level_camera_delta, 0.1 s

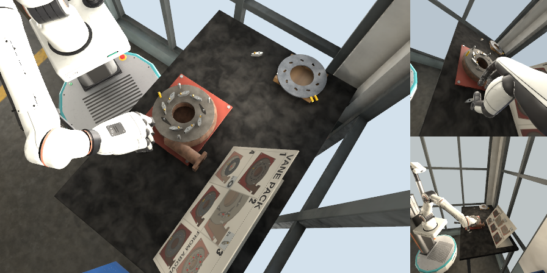R -209 817 266, 7 100 2, 84 -7 54, 9, tips 24 45 155, 25 89 157, 9 62 105, -14 57 94, -30 56 84. Base. Camera 881, 0 95 32, 100 0 0

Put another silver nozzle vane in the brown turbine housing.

R488519482501487501499t500499500i500500500m500500500r500500500l500500500
